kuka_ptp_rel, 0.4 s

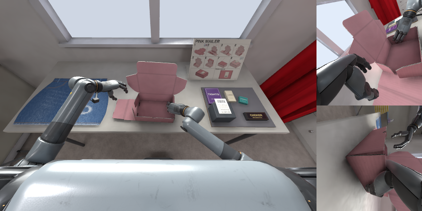R joints -4 37 -42 113 14 -30 -42, 496 -102 28, 66 -9 -74, 17 98 4, 4, tips 14 39 123, 25 58 123, 6 60 124, -14 62 121. L joints 1 43 -7 117 65 -63 -26, 525 240 138, 11 -14 -98, -67 72 -18, 62, tips 17 -8 123, 27 -86 125, 6 -86 125, -16 -86 121. Torso joints 668. Base. Camera 118 1 667, 53 0 -85, 0 -100 0

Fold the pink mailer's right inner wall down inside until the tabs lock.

R: PTP_REL {A1 0.72, A2 1.86, A3 -1.24, A4 0.66, A5 1.56, A6 0.53, A7 -0.94}
R: GRIP(0.6)
L: PTP_REL {A1 -0.07, A2 0.01, A3 0.05, A4 0.06, A5 0.02, A6 0.01, A7 -0.02}
L: GRIP(62.1)
